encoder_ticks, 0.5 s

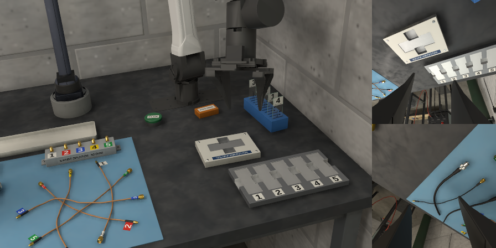R joints 7 -11 117 51 91 -45, 347 -301 114, 37 2 -93, -73 63 -28, 75. L joints -12 -9 114 55 77 -45, 341 349 115, 36 -16 -92, 57 82 8, 60. Camera 1048 56 520, -84 20 -50, 26 96 -6
2123,1926,3384,2633,3085,1536,75,1915,1951,3346,2676,2919,1531,60

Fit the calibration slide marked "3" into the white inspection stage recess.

2123,1926,3384,2633,3085,1536,75,1903,2036,3236,2806,3056,1229,60
